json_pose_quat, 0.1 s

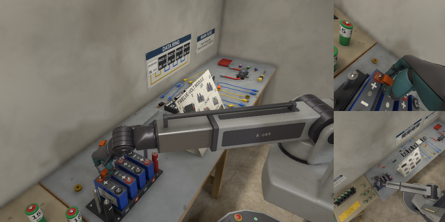R 636 416 126, 1 0 -100, 100 -3 1, 20, tips 15 27 122, 23 61 123, 7 62 123, -8 28 65, -17 31 56. Base. Camera 138 752 762, 46 -70 -55, -84 -55 0
{"arm": {"position": [0.636, 0.416, 0.126], "rotation": [0.003, 0.716, 0.698, 0.001], "gripper": 0.020, "thumb": [0.015, 0.027, 0.122], "index": [0.023, 0.061, 0.123], "middle": [0.007, 0.062, 0.123], "ring": [-0.008, 0.028, 0.065], "little": [-0.017, 0.031, 0.056]}, "base": [0.000, 0.000, 0.000]}

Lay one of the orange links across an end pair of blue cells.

{"arm": {"position": [0.634, 0.415, 0.125], "gripper": 0.022, "thumb": [0.015, 0.023, 0.122], "index": [0.023, 0.063, 0.123], "middle": [0.007, 0.064, 0.122], "ring": [-0.008, 0.028, 0.064], "little": [-0.017, 0.031, 0.057]}}
